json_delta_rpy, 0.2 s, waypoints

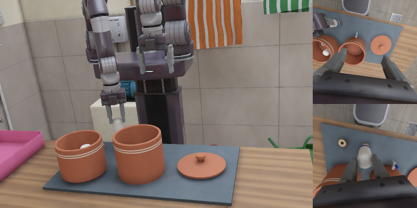R 349 -17 147, -1 -1 -100, -35 94 0, 40. L 390 187 359, 1 0 -100, 0 100 0, 94. Base. Camera 1516 558 663, -89 -31 -34, -28 95 -11

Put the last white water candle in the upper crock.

{"right": {"position": {"x": 16.4, "y": -10.3, "z": 35.7}, "rotation": {"roll": 0.0, "pitch": 0.0, "yaw": 12.4}, "grip": 0.32}, "left": {"position": {"x": 0.2, "y": -0.2, "z": 0.0}}}
